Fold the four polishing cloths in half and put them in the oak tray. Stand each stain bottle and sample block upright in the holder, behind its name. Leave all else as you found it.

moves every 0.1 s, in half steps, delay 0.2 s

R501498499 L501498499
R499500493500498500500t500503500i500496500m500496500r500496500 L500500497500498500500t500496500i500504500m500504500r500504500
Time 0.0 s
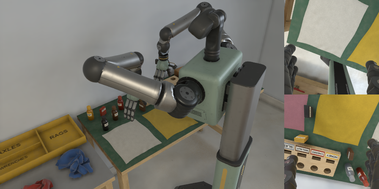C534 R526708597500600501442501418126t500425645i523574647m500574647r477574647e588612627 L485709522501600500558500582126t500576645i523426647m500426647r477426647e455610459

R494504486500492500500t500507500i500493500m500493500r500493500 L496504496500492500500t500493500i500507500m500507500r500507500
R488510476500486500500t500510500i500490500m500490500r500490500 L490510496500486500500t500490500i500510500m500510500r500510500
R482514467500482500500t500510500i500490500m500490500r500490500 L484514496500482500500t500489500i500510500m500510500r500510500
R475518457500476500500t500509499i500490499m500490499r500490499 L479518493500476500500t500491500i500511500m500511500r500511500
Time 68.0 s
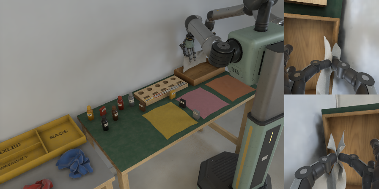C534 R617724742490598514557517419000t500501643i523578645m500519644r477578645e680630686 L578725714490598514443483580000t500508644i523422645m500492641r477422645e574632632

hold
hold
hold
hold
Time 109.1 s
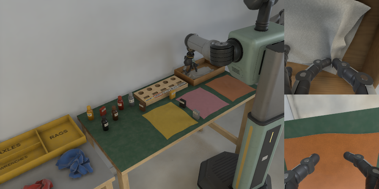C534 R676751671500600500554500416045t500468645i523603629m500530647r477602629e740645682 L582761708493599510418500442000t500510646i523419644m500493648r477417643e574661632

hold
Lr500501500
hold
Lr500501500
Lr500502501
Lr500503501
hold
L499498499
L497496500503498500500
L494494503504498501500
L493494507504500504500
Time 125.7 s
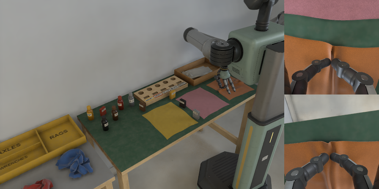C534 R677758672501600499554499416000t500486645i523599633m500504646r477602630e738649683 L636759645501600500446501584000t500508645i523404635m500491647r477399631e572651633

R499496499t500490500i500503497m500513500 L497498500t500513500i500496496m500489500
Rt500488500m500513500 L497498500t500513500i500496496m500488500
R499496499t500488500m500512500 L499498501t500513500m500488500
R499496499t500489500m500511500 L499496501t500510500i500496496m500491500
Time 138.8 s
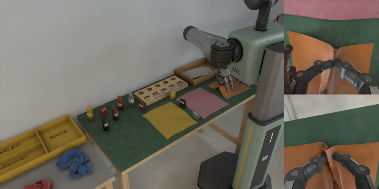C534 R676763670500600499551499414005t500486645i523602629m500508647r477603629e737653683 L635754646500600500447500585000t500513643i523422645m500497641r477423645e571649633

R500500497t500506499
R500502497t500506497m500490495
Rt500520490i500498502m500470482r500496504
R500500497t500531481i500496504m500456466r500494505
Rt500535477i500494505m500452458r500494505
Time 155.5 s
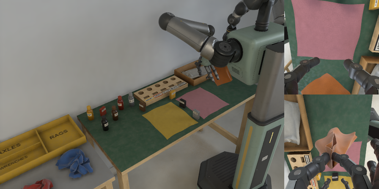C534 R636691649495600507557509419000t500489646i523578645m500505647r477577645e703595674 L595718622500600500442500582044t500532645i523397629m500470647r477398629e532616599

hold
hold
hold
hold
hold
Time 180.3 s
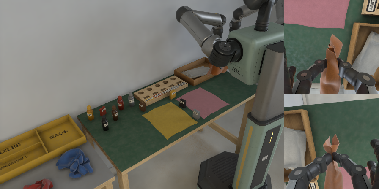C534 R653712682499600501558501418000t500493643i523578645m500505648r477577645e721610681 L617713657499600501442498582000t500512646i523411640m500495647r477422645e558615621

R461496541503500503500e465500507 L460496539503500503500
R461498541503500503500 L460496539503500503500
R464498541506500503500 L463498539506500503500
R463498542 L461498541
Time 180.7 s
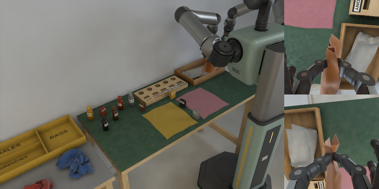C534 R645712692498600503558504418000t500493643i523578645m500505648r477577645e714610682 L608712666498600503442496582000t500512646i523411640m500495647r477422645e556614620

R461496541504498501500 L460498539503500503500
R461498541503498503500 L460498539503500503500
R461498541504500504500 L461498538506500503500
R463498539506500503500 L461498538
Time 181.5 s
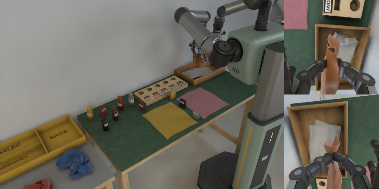C534 R629711711495600507558509419000t500493643i523578645m500505648r477577645e698612684 L592712685495600508443490581000t500512646i523411640m500495647r477422645e556616620

R467502541503500503500 L464500541
R466504542504500504500e462532507 L464504541503500503500
R464506543506500503500e462538507 L466506542504500504500
R468510542506500503500 L468508542506498503500
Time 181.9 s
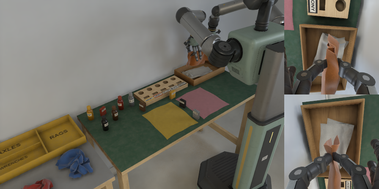C534 R621712720493599509558512419000t500493643i523578645m500505648r477577645e690614684 L583713694493599510443488581000t500512646i523411640m500495647r477422645e559617622

R470512538506500503500 L471510539506500503500
R476516532 L473516532
R479522527504500501500 L479524524503500503500
R486526517 L486526517
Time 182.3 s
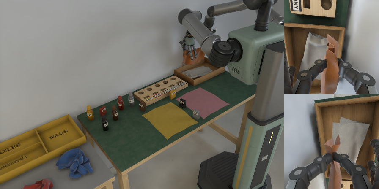C534 R613714730491599512557515420000t500493643i523578645m500505648r477577645e682620684 L576715704491599513443484581000t500512646i523411640m500495647r477422645e563620626

R493526510 L491526511
R497524503501500501500 L496524504
R500522497 L500524497
R501516496 L501516496
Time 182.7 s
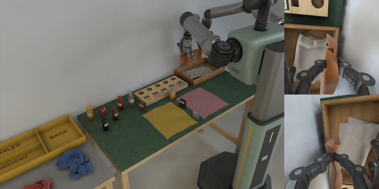C534 R610720735490599514557517420000t500493643i523578645m500505648r477577645e676626684 L573721709490599514443483580000t500512646i523411640m500495647r477422645e566626628

R500510497 L500510497
hold
hold
L500498494
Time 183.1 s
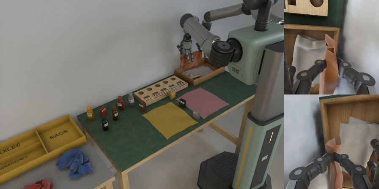C534 R610724735490598514557517420000t500493643i523578645m500505648r477577645e676628685 L573725709490599514443483580000t500512646i523411640m500495647r477422645e566628629

hold
hold
hold
hold
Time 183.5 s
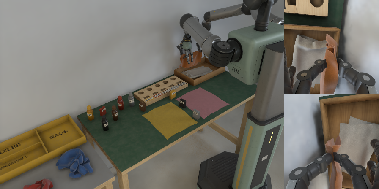C534 R610724735490598514557517420000t500493643i523578645m500505648r477577645e676628685 L572725709490599514443483580000t500512646i523411640m500495647r477422645e565628629

R503498497
hold
hold
hold
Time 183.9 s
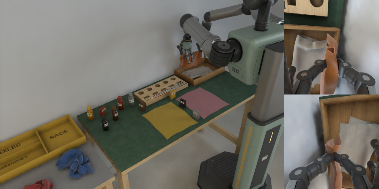C534 R610724735490598514557517420000t500493643i523578645m500505648r477577645e676628685 L572725709490599514443483580000t500512646i523411640m500495647r477422645e565628629

hold
hold
hold
hold
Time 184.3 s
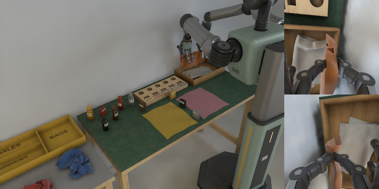C534 R610724735490598514557517420000t500493643i523578645m500505648r477577645e676628685 L572725709490599514443483580000t500512646i523411640m500495647r477422645e565628629

hold
hold
hold
hold
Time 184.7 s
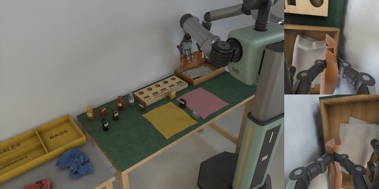C534 R610724735490598514557517420000t500493643i523578645m500505648r477577645e676628685 L572725709490599514443483580000t500512646i523411640m500495647r477422645e565628629

R503506497 L500504497
R503514497 L501514496
R506524494 L504524493
R509530489499500499500 L507528487
R514532480497502497500 L512532480497500497500
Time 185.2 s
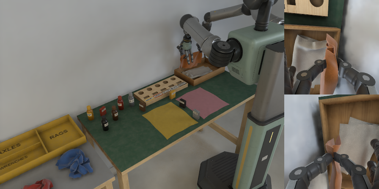C534 R610726735490598514557517420000t500493643i523578645m500505648r477577645e676629685 L573727709490599514443483580000t500512646i523411640m500495647r477422645e565629629

R517534475497502497500 L517534475
R520536469494500497500 L522536471496500496500
R520532466494500497500 L522534468496500496500
R523530463496500496500 L523534463494500494500
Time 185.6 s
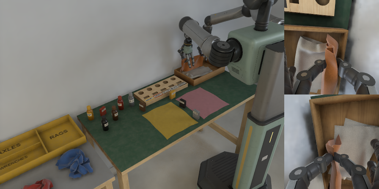C534 R613733732492599512557515419000t500493643i523578645m500505648r477577645e678632686 L575734706491599512443485581000t500512646i523411640m500495647r477422645e564633629

R526530463494500494500 L523530463494500494500
R524528465493500496500 L523526463493500496500
R526524463493500496500 L526524463493500496500
R527520462493500496500 L527520462493500496500
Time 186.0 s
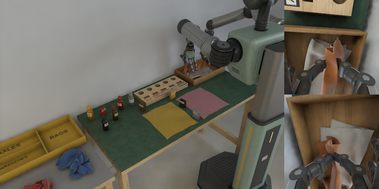C534 R618741725495600508557510419000t500493643i523578645m500505648r477577645e681635687 L580742699495600508442490581000t500512646i523411640m500495647r477422645e561636629

R527518459493500496500 L527520459494500494500e496508499
R524514462493500496500 L523516463494500494500
R520512469496500496500 L517510472494500497500
R513508479497500497500 L513508479
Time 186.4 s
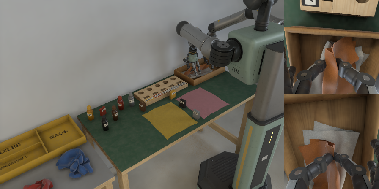C534 R623746717497600503558504418000t500493643i523578645m500505648r477577645e685637688 L586747691498600503442496582000t500512646i523411640m500495647r477422645e560638628

R509504486497500497500 L509506486499500499500
L503502492
hold
hold
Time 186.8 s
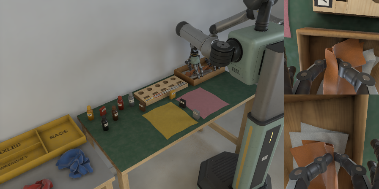C534 R627748713500600500558500418000t500493643i523578645m500505648r477577645e686638689 L589749686500600501442499582000t500512646i523411640m500495647r477422645e559639628

hold
R504498496 L501498499
R507498493
R510498490 L503498500
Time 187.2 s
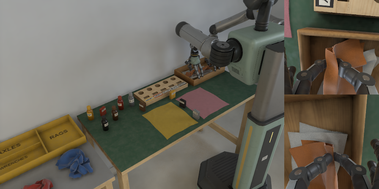C534 R627748713500600500558500418000t500493643i523578645m500505648r477577645e686638689 L589749686500600501442500582000t500512646i523411640m500495647r477422645e559639628

R513498487 L504498501
R513498487 L504498501
R511498489 L504498501
R509498492
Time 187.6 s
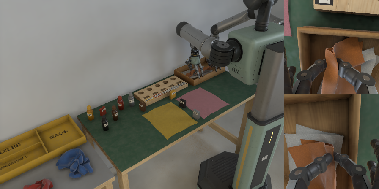C534 R629748711500600500558500418000t500493643i523578645m500505648r477577645e689637689 L590749687500600500442500582000t500512646i523411640m500495647r477422645e560640628

R507498493 L501498499
hold
hold
hold
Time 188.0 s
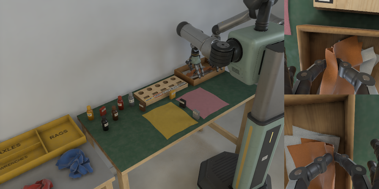C534 R631748710500600500558500418000t500493643i523578645m500505648r477577645e691637689 L590749687500600500442500582000t500512646i523411640m500495647r477422645e560640629

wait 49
R497492500 L497492500
R493486507 L493484504
R486478514 L490476507
R481470518 L487468510
R479462524 L486460514
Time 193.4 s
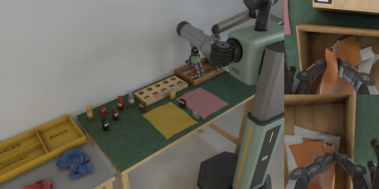C534 R630747711500600500558500418000t500493643i523578645m500505648r477577645e690636689 L590748688500600501442499582000t500512646i523411640m500495647r477422645e560639628

R476460527 L486452514
R479454524 L487448510
R484450515 L493446504
R493446504500498500500 L499448496
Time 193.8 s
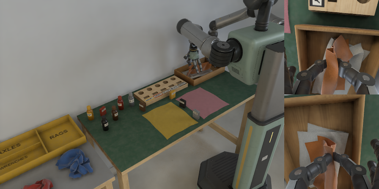C534 R626740716500600500558500418000t500493643i523578645m500505648r477577645e686634688 L587740691500600501442499582000t500512646i523411640m500495647r477422645e561635628

R500444497 L503446492497500500500
R507448490 L509454486
R513456482499500499500 L514462480499500499500
R519470473497500497500 L519478470497500497500
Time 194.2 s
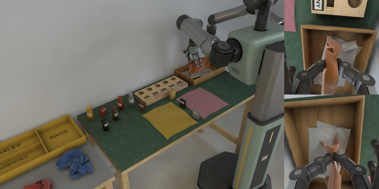C534 R624729718500600500558500419000t500493643i523578645m500505648r477577645e685628687 L586728692500600500442500582000t500512646i523411640m500495647r477422645e560628627

R523484466494500497500 L522490465497500497500
R523496463494500497500 L523498466494500497500
R522500468496502496500e511494500 L520502469e499498499
R516502476497500497500 L516502476497500497500e499498499
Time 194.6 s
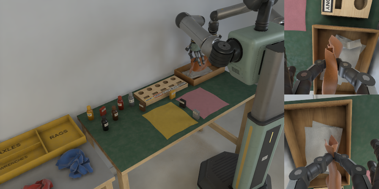C534 R627722713501600498558498419000t500493643i523578645m500505648r477577645e690623687 L590723686501600498442502582000t500512646i523411640m500495647r477422645e558624624

R510502485 L509500486
R504500490499500499500 L503500492
hold
R500498497
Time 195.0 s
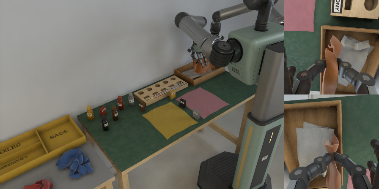C534 R631723708503600496558495419000t500493643i523578645m500505648r477577645e693622687 L593724682503600496442505582000t500512646i523411640m500495647r477422645e557624624

hold
hold
hold
hold
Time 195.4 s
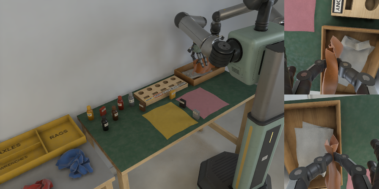C534 R631723708503600496558495419000t500493643i523578645m500505648r477577645e693622687 L593724681503600496442505582000t500512646i523411640m500495647r477422645e556624623

L500498497
hold
hold
hold
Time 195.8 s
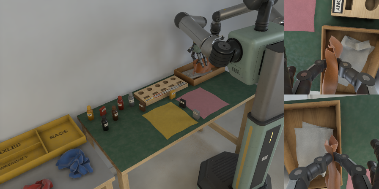C534 R631723708503600496558495419000t500493643i523578645m500505648r477577645e693622687 L593724681503600496442505582000t500512646i523411640m500495647r477422645e556624623

hold
R500506497 L500504497
R500514497 L500514497
R499522499 L500524500
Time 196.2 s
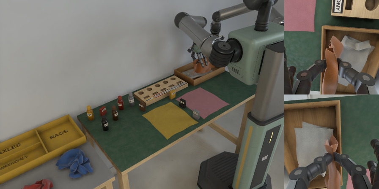C534 R631723708503600496558495419000t500493643i523578645m500505648r477577645e693622687 L593724681503600496442505582000t500512646i523411640m500495647r477422645e556624623

R499528501 L499530501
R496532504 L494532506
R490534510 L489532511
R487532515 L487534515
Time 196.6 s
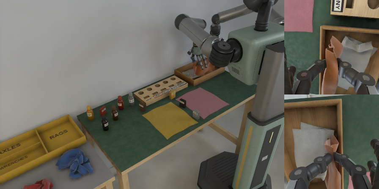C534 R631729708503600495558494419000t500493643i523578645m500505648r477577645e692625687 L593729682503600496442505582000t500512646i523411640m500495647r477422645e557627625

R484530518 L484530518
R483528522501500501500 L481528521
R483526522 L481524524501500501500
R481524524501500501500 L481522524
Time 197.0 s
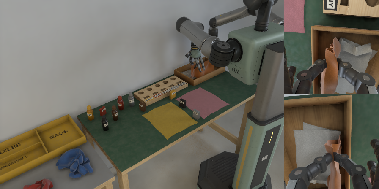C534 R628736713503600495558494419000t500493643i523578645m500505648r477577645e687630688 L590737686503600496442506581000t500512646i523411640m500495647r477422645e559632627

R480522525 L480522525
R479522527503500500500 L480522525501500501500
R480522525504500501500 L479524524503498503500
R481524524e466536494 L480524522504500501500
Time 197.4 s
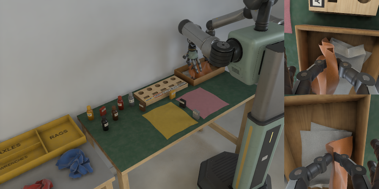C534 R623742719502600496558495419000t500493643i523578645m500505648r477577645e681636687 L586742692503600496442505582000t500512646i523411640m500495647r477422645e563637629

R484526524504500501500e466542491 L481524521504500501500
R486524520504500501500 L484522521506500503500
R487520515503500503500 L487520515
R491512511503500503500 L491514508503500503500
